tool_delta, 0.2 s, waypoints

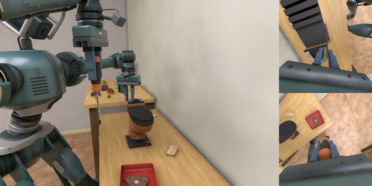R -122 62 493, 0 100 1, -20 1 -98, 27. L -59 240 895, -1 100 0, -95 -1 30, 20. Base. Camera 469, -1 23 97, 100 3 0

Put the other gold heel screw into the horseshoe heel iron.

R500500500500500500473 L500500493 B500500500
